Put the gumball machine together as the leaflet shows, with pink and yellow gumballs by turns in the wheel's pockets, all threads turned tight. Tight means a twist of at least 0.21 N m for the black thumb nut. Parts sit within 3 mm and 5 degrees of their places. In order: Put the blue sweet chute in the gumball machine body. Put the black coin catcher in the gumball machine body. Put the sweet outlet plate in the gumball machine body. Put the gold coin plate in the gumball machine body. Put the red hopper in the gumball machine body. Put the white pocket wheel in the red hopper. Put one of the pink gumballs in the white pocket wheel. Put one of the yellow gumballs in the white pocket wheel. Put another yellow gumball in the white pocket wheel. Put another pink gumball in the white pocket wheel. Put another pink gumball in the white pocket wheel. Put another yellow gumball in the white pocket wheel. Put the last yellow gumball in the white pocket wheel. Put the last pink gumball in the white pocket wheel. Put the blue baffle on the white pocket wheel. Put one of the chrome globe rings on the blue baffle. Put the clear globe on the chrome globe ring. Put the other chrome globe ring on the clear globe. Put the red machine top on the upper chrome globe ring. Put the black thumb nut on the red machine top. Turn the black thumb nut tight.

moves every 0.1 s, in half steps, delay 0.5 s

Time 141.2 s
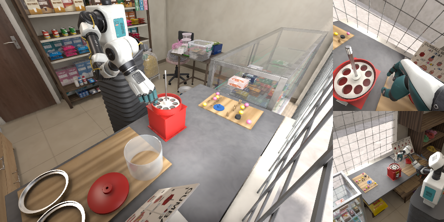C538 R479588380509597521567510427022t515521624i516573626m506543574r490540566l479539560e414579441

Rt500499500i500502500m500500501
Rt500492502i501510502m499501512
Rt500480502i504519501m498513534
Rt500472500i506526499m499542547
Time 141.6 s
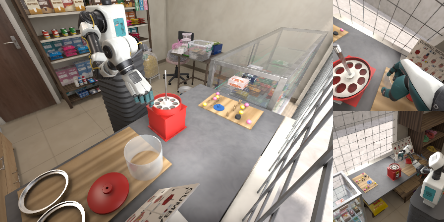C538 R477588377506598519564511424022t515521624i516573626m506543574r490540566l478539560e415578440

Rt500476497i506520497m501555537
Ri505513497m502548516
Rm501527502
hold
Ri500504499
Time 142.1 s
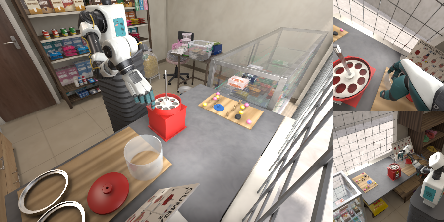C538 R477588377506598519564511424046t515507626i518588627m505548599r490540566l479539560e415578440

Rt500510501i500496500m500495499
Rt500516501i500489500m500488499
Rt500515501i500487500m500488500
Rt500512500i500489500m500487500
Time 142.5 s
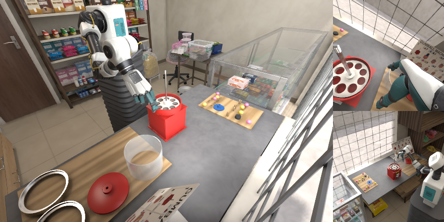C538 R477588377506598519564511424096t515488623i524602625m506605626r490540566l478539560e415578440

Rt500513500i500488500m500487500
Rt500514500i500488500m500488500
Rt500513500i500489500m500488500
Rt500509500i500489500m500488500
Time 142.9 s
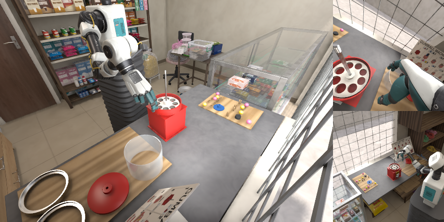C538 R477588377506598519564511424081t515500624i524595626m506598625r490540566l479539560e415578440

Rt500502500i500495500m500494500
Rt500502500i500496500m500495500
Rm500499500
Rt501507498i500495499m500497499r500500498l500501498
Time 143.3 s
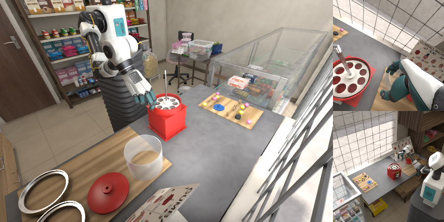C538 R477588377506598519564511424050t515516624i524580625m506582625r490540566l479539560e415578440

Rt501502500i500498500m500499500r499500500l501500500
Rt500499500i500501500r500500501
Rl500500501
Ri500501500
hold
